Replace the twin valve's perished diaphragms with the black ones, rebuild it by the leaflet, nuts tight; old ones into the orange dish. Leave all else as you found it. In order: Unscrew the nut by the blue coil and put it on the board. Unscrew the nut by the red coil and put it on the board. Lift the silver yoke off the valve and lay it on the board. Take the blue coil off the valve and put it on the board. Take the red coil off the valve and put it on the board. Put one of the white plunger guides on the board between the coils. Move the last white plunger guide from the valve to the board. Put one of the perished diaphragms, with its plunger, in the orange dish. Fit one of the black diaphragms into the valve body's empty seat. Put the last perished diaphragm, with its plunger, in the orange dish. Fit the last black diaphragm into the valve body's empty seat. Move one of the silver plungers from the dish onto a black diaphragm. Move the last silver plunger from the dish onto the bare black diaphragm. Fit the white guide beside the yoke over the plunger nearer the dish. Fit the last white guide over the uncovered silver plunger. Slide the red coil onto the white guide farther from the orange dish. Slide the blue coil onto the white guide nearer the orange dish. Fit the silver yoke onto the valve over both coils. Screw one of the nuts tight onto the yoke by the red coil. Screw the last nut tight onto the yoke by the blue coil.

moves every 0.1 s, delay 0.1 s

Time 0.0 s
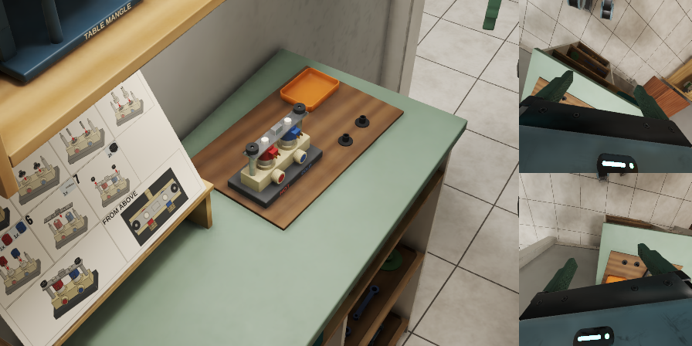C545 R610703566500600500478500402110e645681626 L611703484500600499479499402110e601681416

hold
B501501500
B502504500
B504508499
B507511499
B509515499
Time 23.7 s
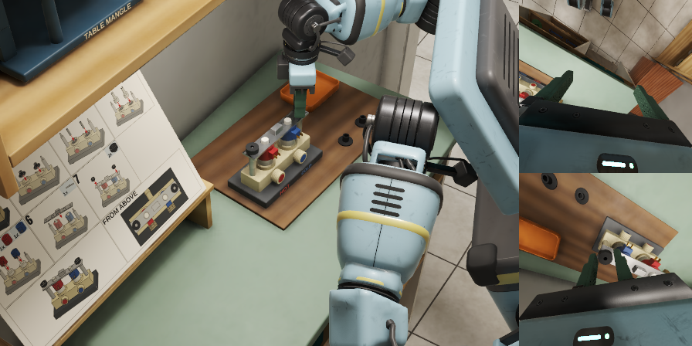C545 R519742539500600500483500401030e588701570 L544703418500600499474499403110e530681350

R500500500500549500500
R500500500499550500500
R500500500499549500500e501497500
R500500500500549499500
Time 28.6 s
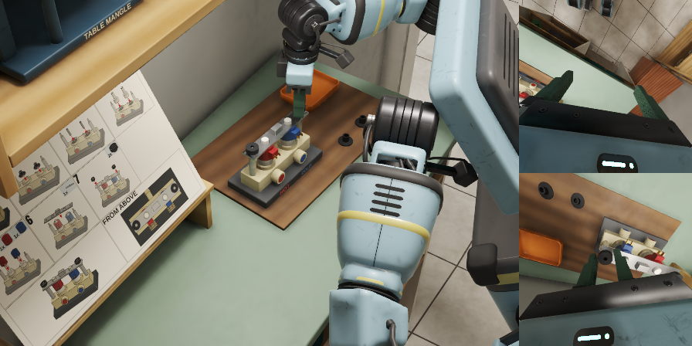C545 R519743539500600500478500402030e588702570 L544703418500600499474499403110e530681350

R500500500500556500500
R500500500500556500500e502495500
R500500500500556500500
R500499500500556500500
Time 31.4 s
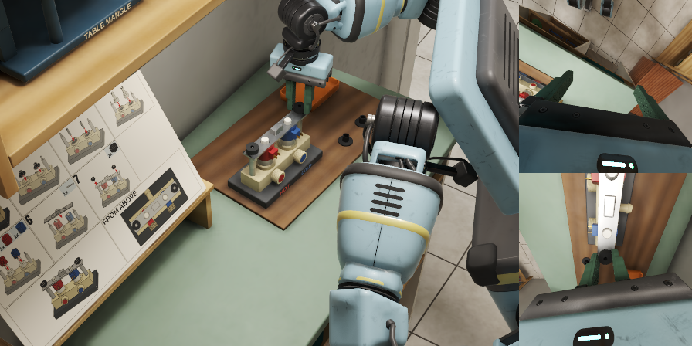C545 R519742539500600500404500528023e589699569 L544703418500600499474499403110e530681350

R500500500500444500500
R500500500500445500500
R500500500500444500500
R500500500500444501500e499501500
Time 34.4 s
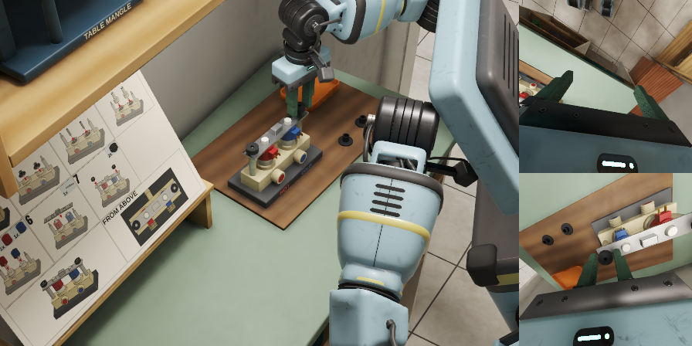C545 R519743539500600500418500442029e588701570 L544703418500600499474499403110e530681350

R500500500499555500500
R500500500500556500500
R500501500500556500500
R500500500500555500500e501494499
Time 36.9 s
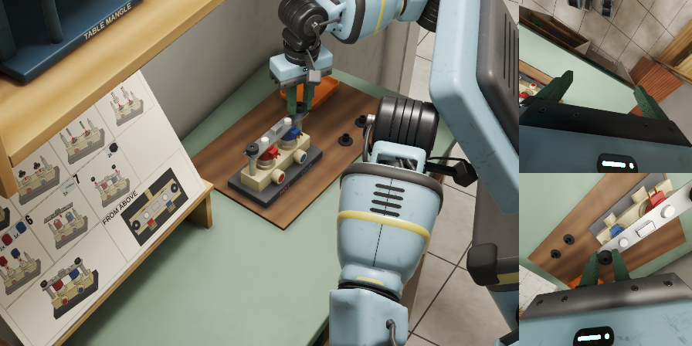C545 R519743539500600500415500447024e589701570 L544703418500600499474499403110e530681350

R500500500500444500500e499502500
R500500500500445500500
R500500500500444500500
R500500500500457500500
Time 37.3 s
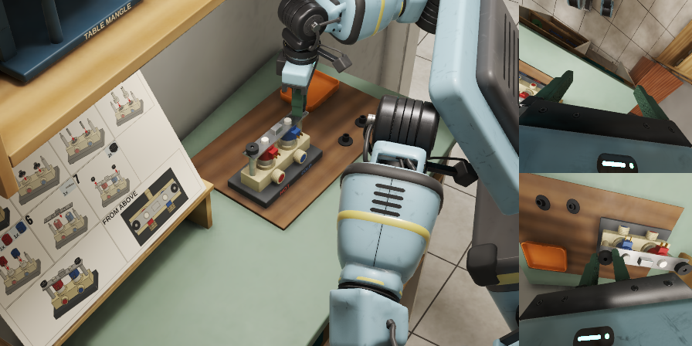C545 R519743539500600500482500402024e588702570 L544703418500600499474499403110e530681350

R500500500500479500500
R500500500500494500510
R500500500500499500506
hold
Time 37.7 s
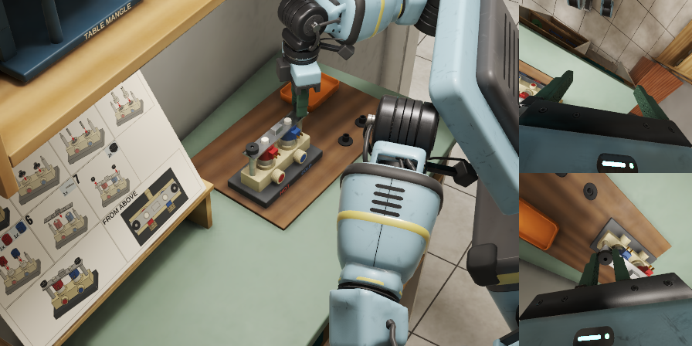C545 R519743539500600500522500402031e588703570 L544703418500600499474499403110e530681350

hold
R500500500500513500500e502495500
R500500500500535500500
R500500500500550500500
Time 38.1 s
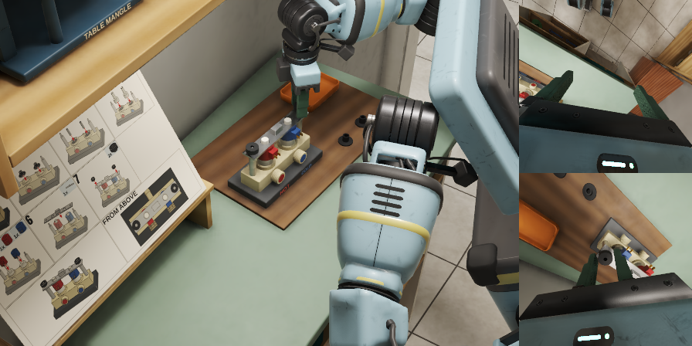C545 R519743539500600500515500401030e588702570 L544703418500600499474499403110e530681350

R500500500500555500500
R500500500500556500500
R500500500500556500500e502495500
R500500500500556500500
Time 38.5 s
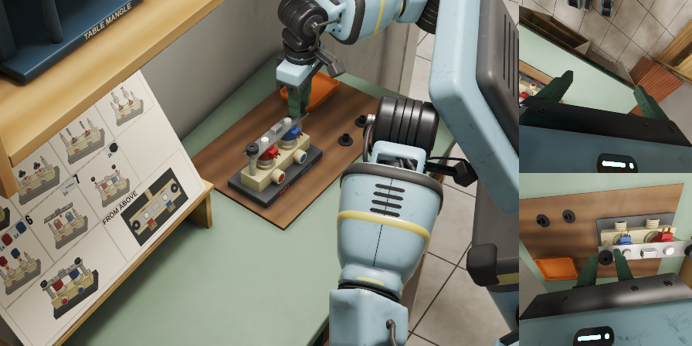C545 R519743539500600500441500420030e588702570 L544703418500600499474499403110e530681350

R500500500500556500500
R500500500500556500500
R500500500500555500500e503494500
R500500500500556500500
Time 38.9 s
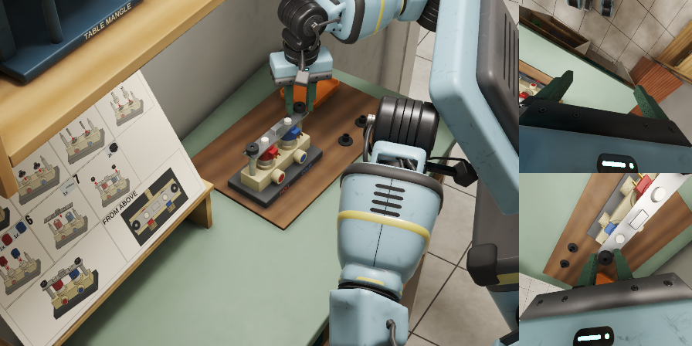C545 R519743539500600500401500490030e588700569 L544703418500600499474499403110e530681350

R500499499500556500500
R500500500500556500500
R500500500500556500500e503494500
R500500500500543500500
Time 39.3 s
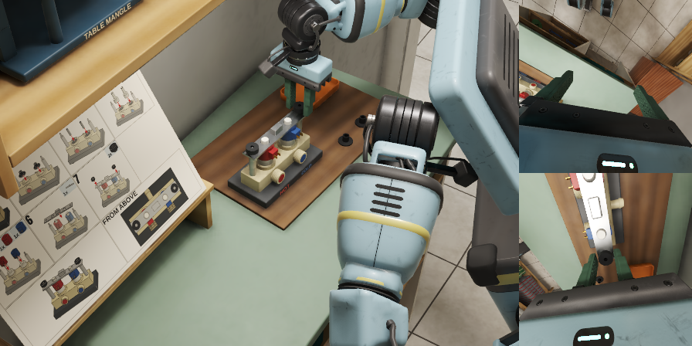C545 R519743539500600500433500575030e589697569 L544703418500600499474499403110e530681350

R500500500500521500500
R500501500500505500500
hold
R500500500500500500489
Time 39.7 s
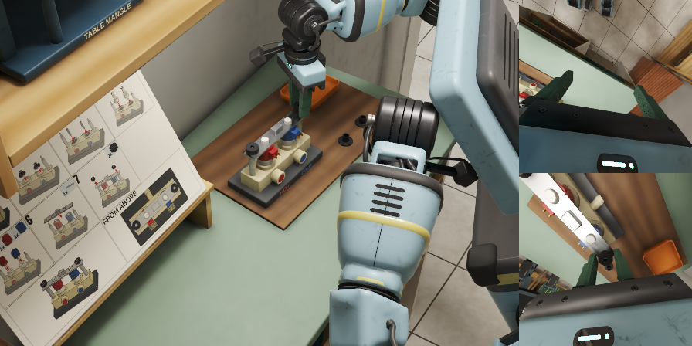C545 R519743539500600500458500591030e589697569 L544703418500600499474499403110e530681350

hold
hold
hold
R500500500500487500500
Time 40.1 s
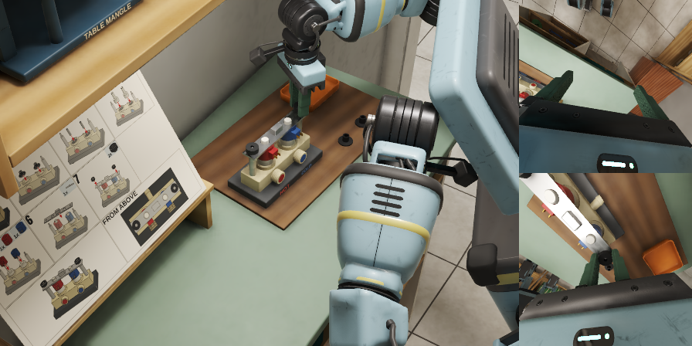C545 R519743539500600500458500591024e589697569 L544703418500600499474499403110e530681350

R500499500500465500500
R500499500500450500500
R500499500500445500500e500504501
R500499500500444501500
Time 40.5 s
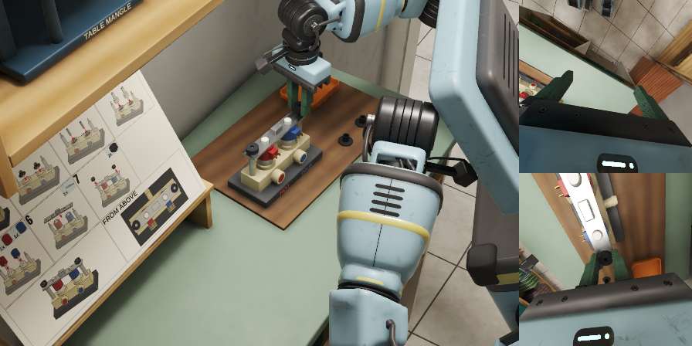C545 R519743539500600500423500564024e589698569 L544703418500600499474499403110e530681350

R500499500500445501500
R500499500500444500500e500501500
R500499500500445500500
R500499500500444500500
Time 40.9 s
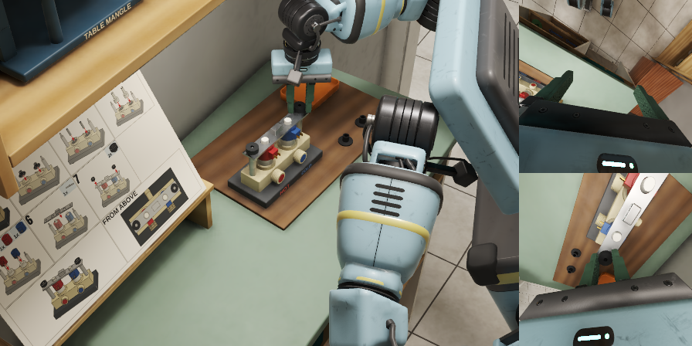C545 R519743539500600500403500475024e589700570 L544703418500600499474499403110e530681350

R500499500500444500500
R500499500500444501500e499501500
R500499500500445501500
R500499500500444500500
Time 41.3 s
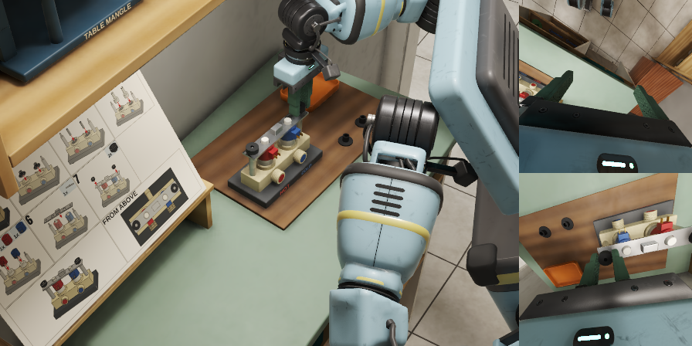C545 R520743539500600500444500417024e588701570 L544703418500600499474499403110e530681350

R500499500500444500500
R499499500500456500500e501499500
R499499500500479500500
hold
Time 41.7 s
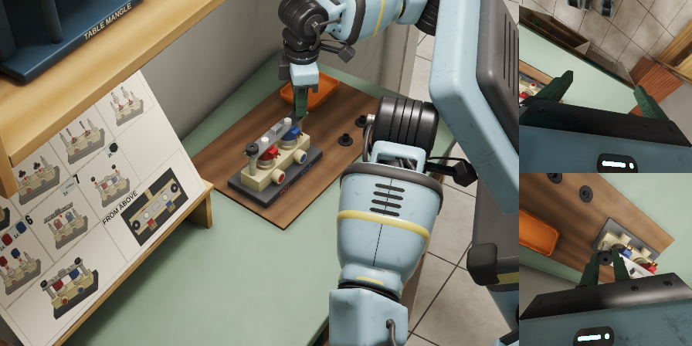C545 R520743539500600500521500402024e588702570 L544703418500600499474499403110e530681350

hold
R500499500500500501510
R500499500500500501506
hold
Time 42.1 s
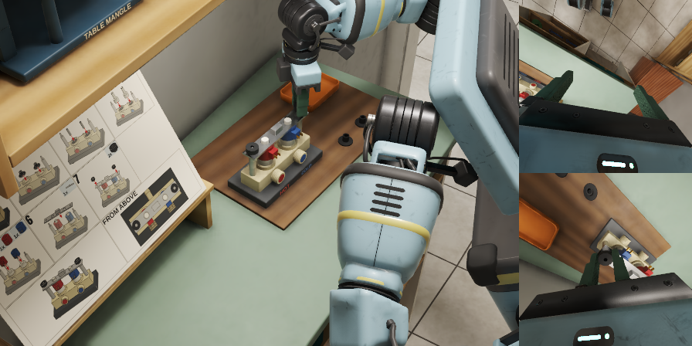C545 R520743539500600500522500402024e588702570 L544703418500600499474499403110e530681350

hold
hold
hold
hold
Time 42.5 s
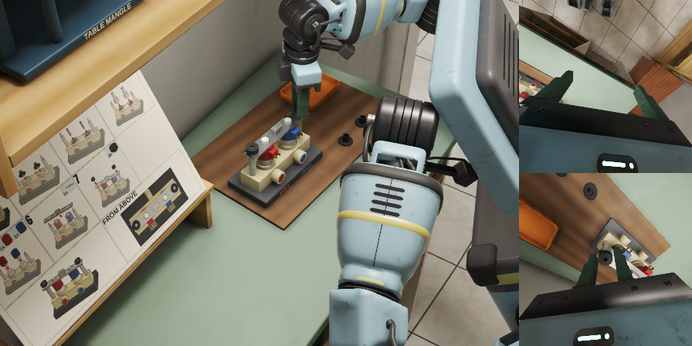C545 R519742539500600500522500402030e588702570 L544703418500600499474499403110e530681350

hold
R500501500500504500500
R500501500500523500500
R500500500500544499500
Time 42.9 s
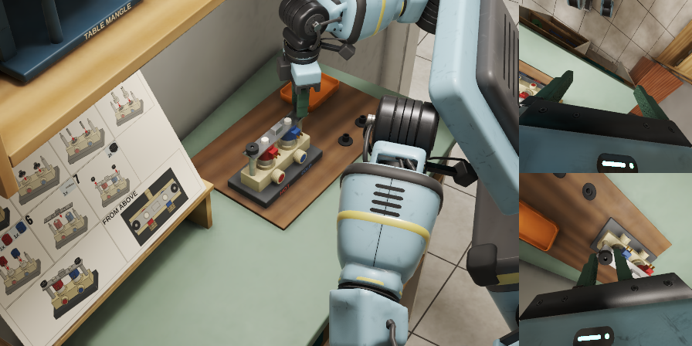C545 R519742539500600500515500401030e588702570 L544703418500600499474499403110e530681350

R500500500500553499500
R500500500500555500500
R500500500500556500500e502495500
R500500500500556500500
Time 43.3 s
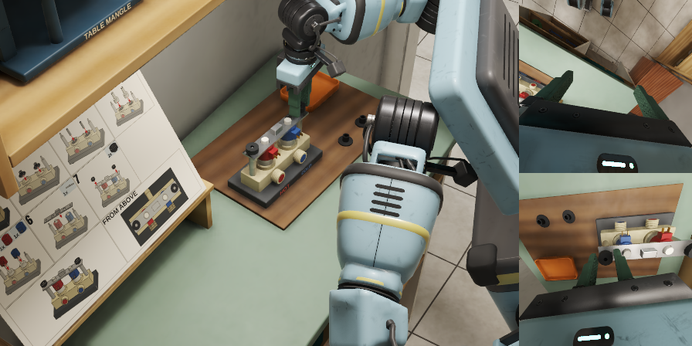C545 R519743539500600500440500420030e588702570 L544703418500600499474499403110e530681350

R500500500500555500500
R500500500500555500500
R500500500500556500500e502496500
R500500500500556500500
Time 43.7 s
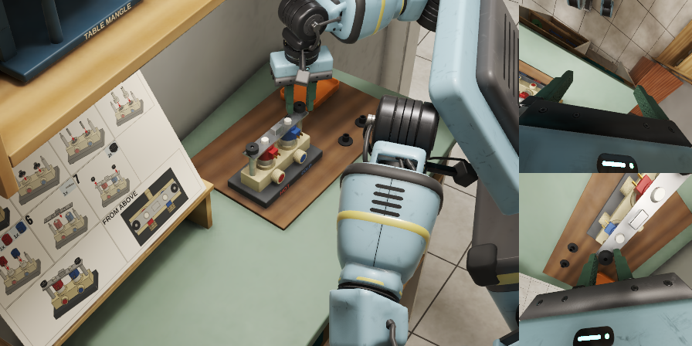C545 R519742539500600500401500490030e589700569 L544703418500600499474499403110e530681350

R500500500500556500500
R500500500500556500500e501494499
R500500500500556500500
R500499500500552500500
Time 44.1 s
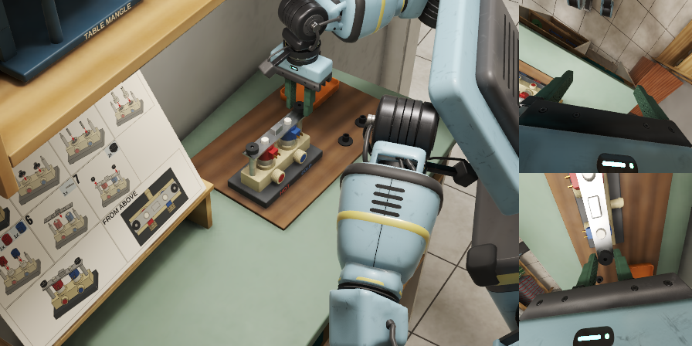C545 R519742539500600500426500567030e589698569 L544703418500600499474499403110e530681350

R500500500500532500500
R500500500500512500500
hold
R500500500500500500489
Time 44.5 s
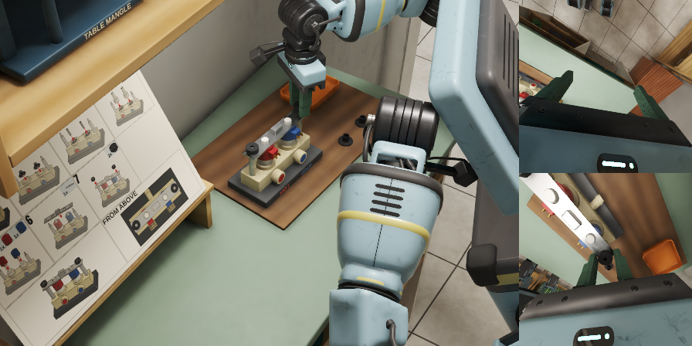C545 R519742539500600500458500591030e589697569 L544703418500600499474499403110e530681350

hold
hold
hold
R500500500500496500500
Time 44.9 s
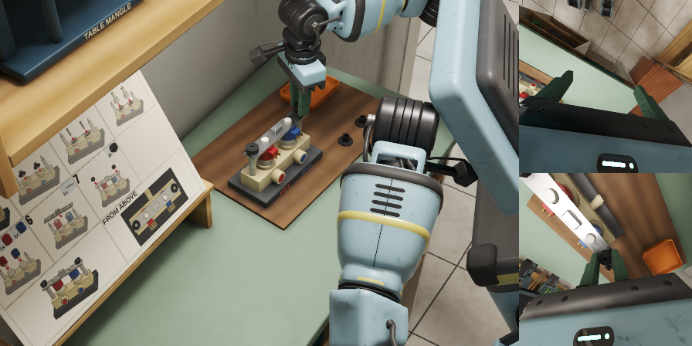C545 R519742539500600500458500591022e589697569 L544703418500600499474499403110e530681350

R500500500500476500500
R500500500500456500500e499501500
R500500500500446500500
R500500500500445500500
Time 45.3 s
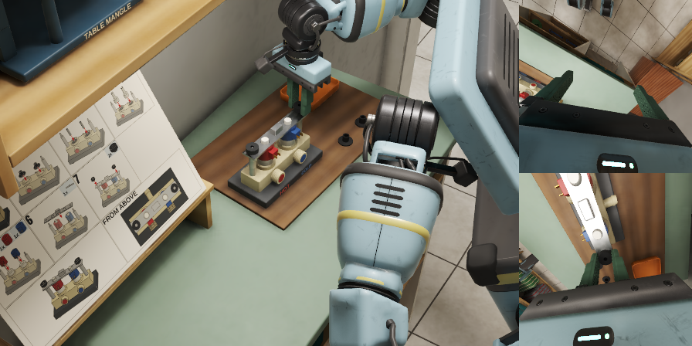C545 R519742539500600500423500564022e589698569 L544703418500600499474499403110e530681350

R500500500500445500500e501503501
R500500499500444500500
R500500499500444500500
R500500499499444500500
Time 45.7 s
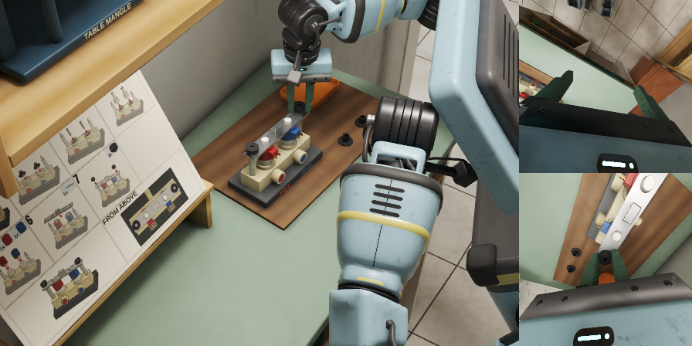C545 R519742539500600500401500486022e589699569 L544703418500600499474499403110e530681350

R500500500499444500500e501502501
R500500500500444500500
R500500500500444500500
R500500500500445500500
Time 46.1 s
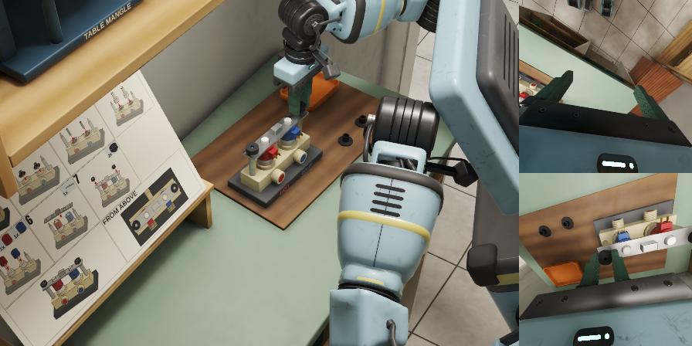C545 R519742539500600500444500417022e588701570 L544703417500600499474499403110e530681350

R500500500500445500500e500500500
R500499500500448500500
R500498500500467500500
R500498500
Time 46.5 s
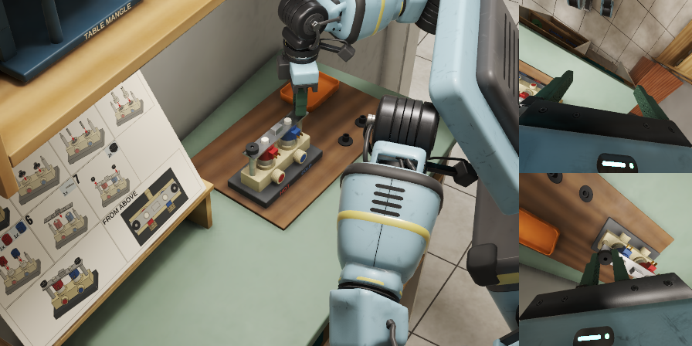C545 R519742539500600500518500402022e588702570 L544703418500600499474499403110e530681350

hold
R500499500500500500500
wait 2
R500496500
R501492499500501500500
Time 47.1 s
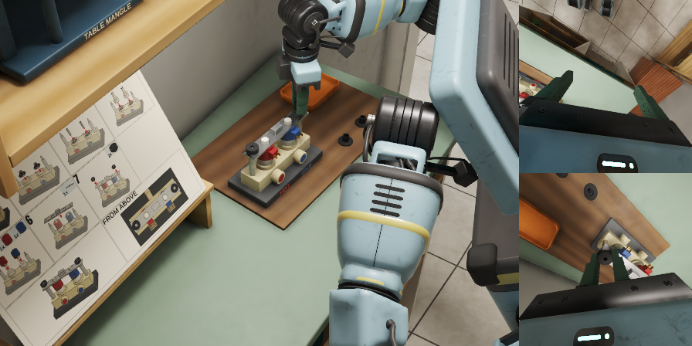C545 R519742539500600500522500402022e588702570 L544703418500600499474499403110e530681350

R505490498500507500500
R511491497500514500500
R518498496500517500500
R523506495500517500500
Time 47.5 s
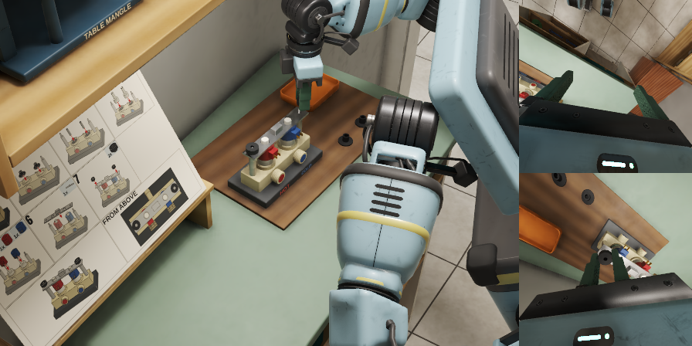C545 R522738539500600500511500401022e589700570 L544703418500600499474499403110e530681350

R524515495500517500500
R523521495500517500500
R520527495499517499500
R516530496499517499500e512509507
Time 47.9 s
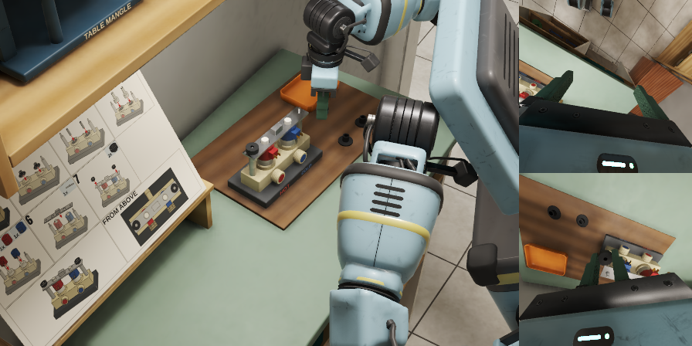C545 R532744536500600500485500401022e596703574 L544703418500600499474499403110e530681350

R512533497500517500500
R509533498500517500500
R506530499500517500500
R504527499500517500500
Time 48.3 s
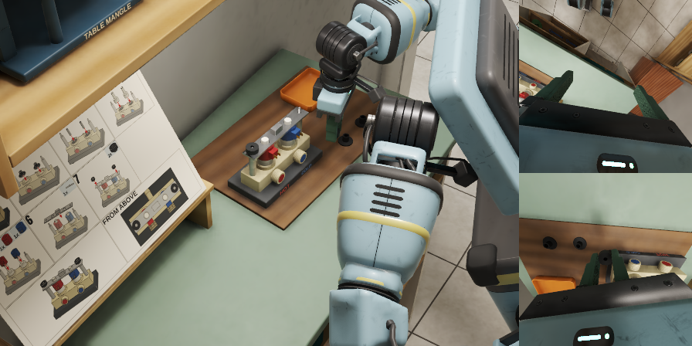C545 R537757535500600500460500408022e601708577 L544703418500600499474499403110e530681350

R502523499500517500500
R501519500500515500500
R500515500500509500500
R500511500
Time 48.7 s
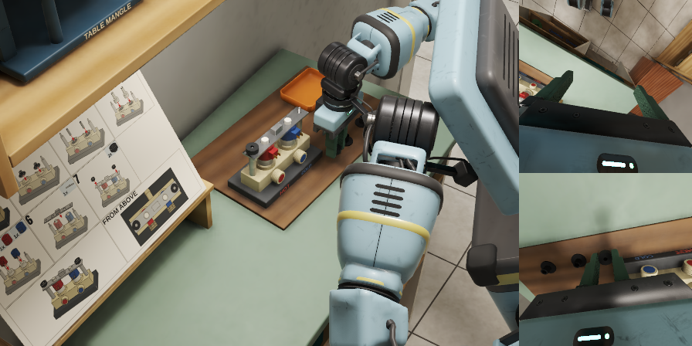C545 R538768535500600500439500421022e601712578 L544703418500600499474499403110e530681350

R500507500
R500504500500500500500
hold
hold
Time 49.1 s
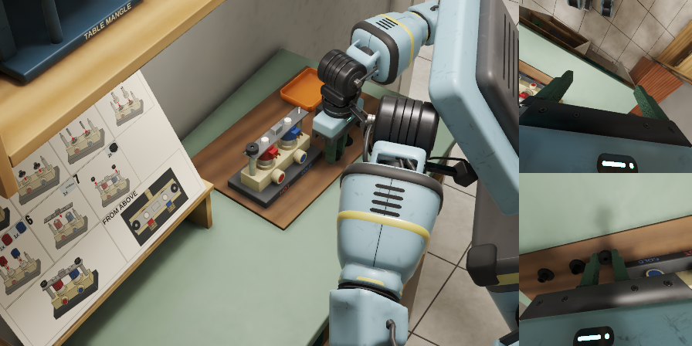C545 R538771535500600500437500422022e601714578 L544703418500600499474499403110e530681350

hold
R500500500500500500510
hold
hold
hold
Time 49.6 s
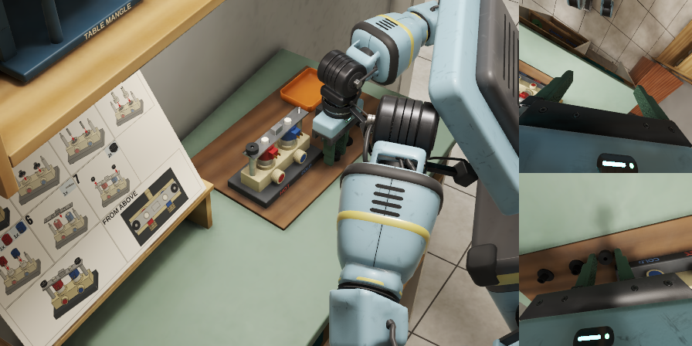C545 R538771535500600500437500423032e601714578 L544703418500600499474499403110e530681350

R500497500500503500500
R500491500500507500500e502493501
R498482500500511500500
R497472498500512500500
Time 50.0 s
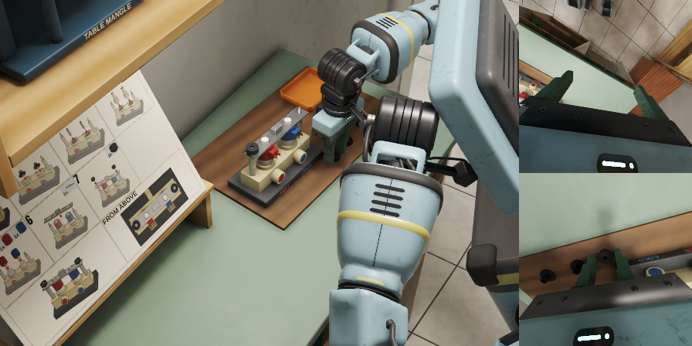C545 R538770535500600500433500426032e601712578 L544703418500600499474499403110e530681350

R493463496500511500500
R488456493500511500500
R481455489500512500500
R474458485500512500500e473478482
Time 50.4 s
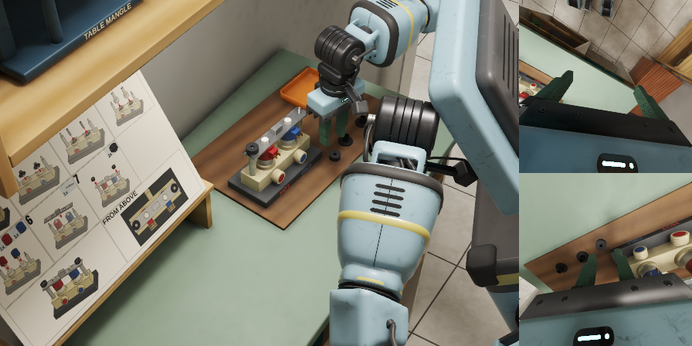C545 R535754533500600500421500438032e598707576 L544703418500600499474499403110e530682351

R468465481500511500500e469476477
R464471479500511500500e466480473
R460479477500512500500
R457486475500512500500
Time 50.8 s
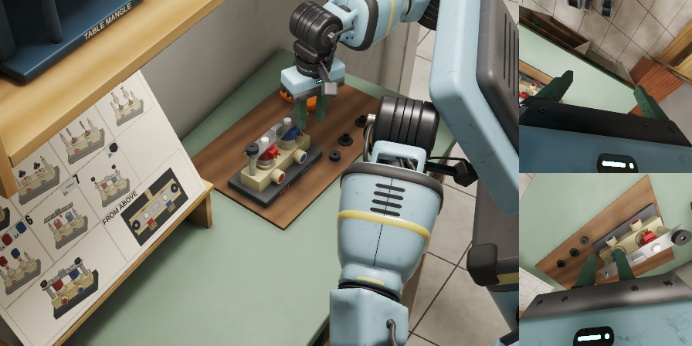C545 R520737524500600500411500455032e581696563 L544703418500600499474499403110e530681350

R457493475500511500500
R458500476500511501500
R464506480501511501500
R474511485501511501500
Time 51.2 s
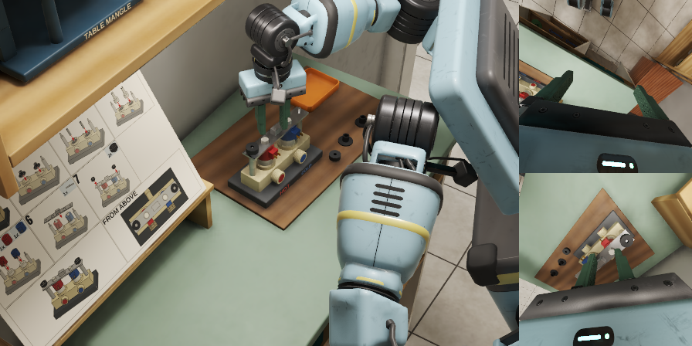C545 R503734515501600499405500470032e569695551 L544703417500600499474499403110e530681350

R484513492500509501500
R493511497
R499507500
R501503500500500500500
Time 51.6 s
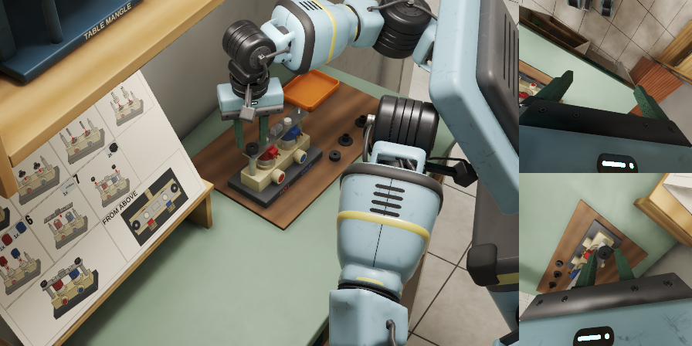C545 R496739511500600500402500482032e564696543 L544703418500600499474499403110e530681350

hold
hold
R500501501
R501503501
R501506501
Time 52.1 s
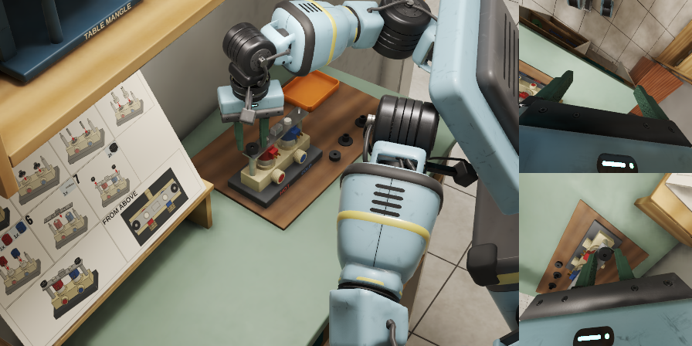C545 R496740511500600500402500482032e564697544 L544703418500600499474499403110e530681350

R500509500
R500508500
R500506500
hold
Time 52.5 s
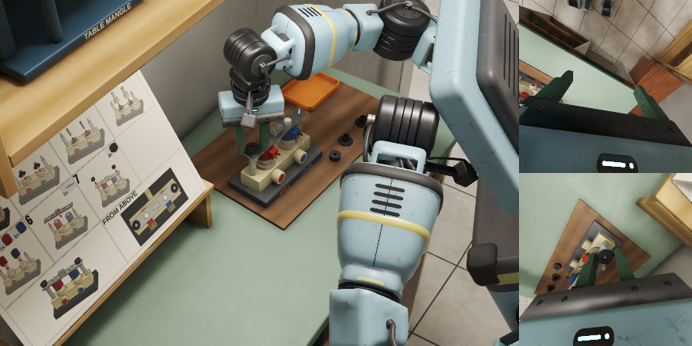C545 R496743511500600500402500482032e564698545 L544703418500600499474499403110e530681350

hold
R500500500500500500487
hold
hold
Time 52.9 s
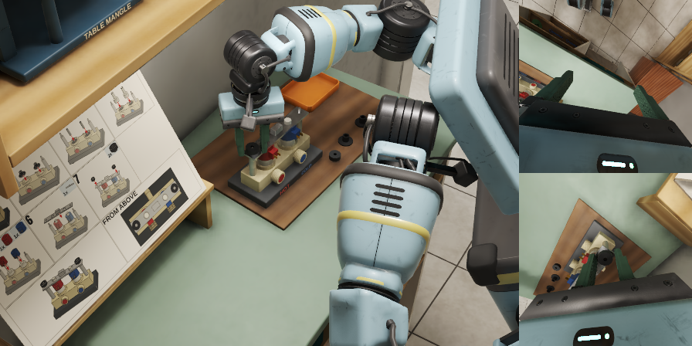C545 R496744511500600500402500482028e564699545 L544703418500600499474499403110e530681350

hold
hold
R500500500500500500495
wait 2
R500500500500481500500
R500500500500463500500
R500500500500456500500e500500500
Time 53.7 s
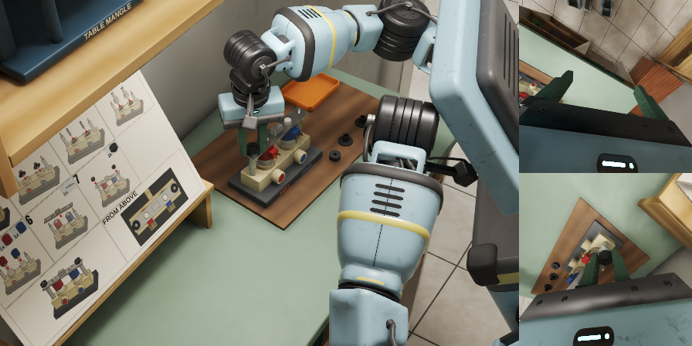C545 R496744511500600500404500471024e564699545 L544703418500600499474499403110e530681350

R500500500500456500500
R500500500500455500500
R500500500500455500500
R500500500500455500500
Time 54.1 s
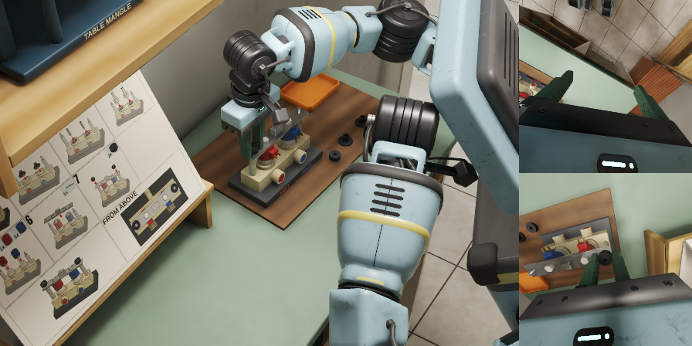C545 R496744511500600500443500418024e563700545 L544703418500600499474499403110e530681350

R500500500500455500500
R500500501499456500500
R500500501499458500500
R500500501500474500500
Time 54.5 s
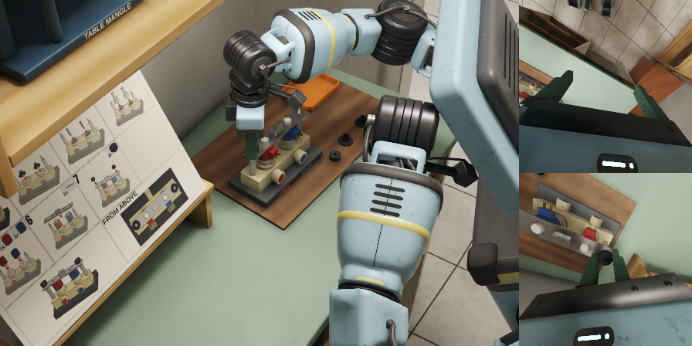C545 R496744511500600500514500401024e563702545 L544703417500600499474499403110e530681350

R500500501500491500510
R500500501500499500506
hold
hold
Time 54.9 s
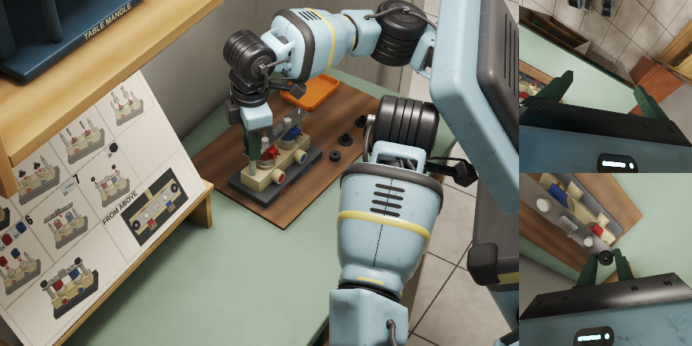C545 R496744511500600500529500404030e563702545 L544703418500600499474499403110e530681350

R500500500500504500500
R500500500500523500500e501496500
R500500500500544500500
R500499500500554500500
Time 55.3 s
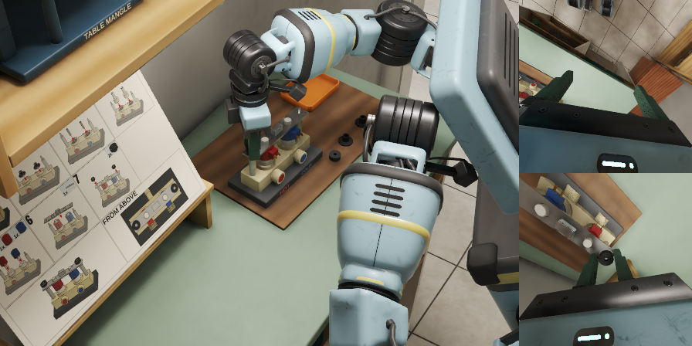C545 R496744511500600500505500400030e563701545 L544703418500600499474499403110e530681350

R500500499500555500500
R500500500500556500500
R500500500500556500500e502494500
R500500500500555500500
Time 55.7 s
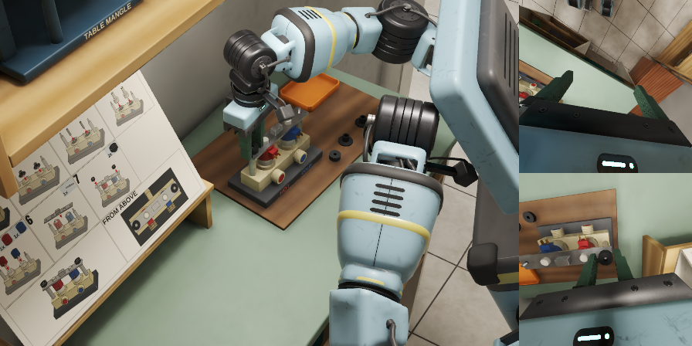C545 R496744511500600500430500429030e564699545 L544703418500600499474499403110e530681350

R501500500500556500500
R500500500500555500500
R500500500500556500500
R500500500500556500500
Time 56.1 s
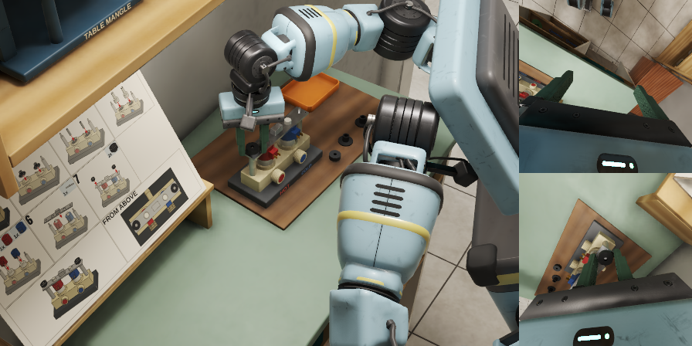C545 R496744511500600500400500493030e564698545 L544703418500600499474499403110e530681350

R500500500500556500500e501494499
R500500500500555500500
R500500500500556500500
R500500500500556500500
